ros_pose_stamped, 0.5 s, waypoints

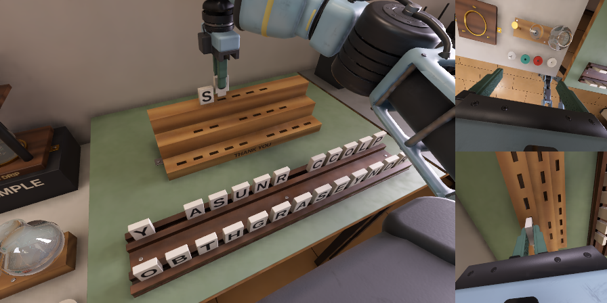R 658 -219 1034, 1 0 -100, -100 1 -1, 11. L 402 381 1117, 0 0 -100, 0 -100 0, 110. Base. Head -24 46. Camera 195 -33 1291, 63 -28 -72, -41 -91 0
right_pose: {position: {x: 0.6576, y: -0.2194, z: 1.0336}, orientation: {x: -0.705, y: 0.710, z: -0.001, w: 0.003}}
right_gripper: {position: 0.0113}
left_pose: {position: {x: 0.4025, y: 0.3811, z: 1.1171}, orientation: {x: -1.000, y: 0.000, z: 0.000, w: 0.000}}
left_gripper: {position: 0.1100}
base: {forward: 0.0000, left: 0.0000, turn_left: 0.000}
head: {pan: -0.420, tilt: 0.804}

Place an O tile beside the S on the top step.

right_pose: {position: {x: 0.6572, y: -0.2202, z: 1.0134}, orientation: {x: -0.704, y: 0.710, z: -0.002, w: 0.003}}
right_gripper: {position: 0.0003}
left_pose: {position: {x: 0.4024, y: 0.3812, z: 1.1171}, orientation: {x: -1.000, y: 0.000, z: 0.000, w: 0.000}}
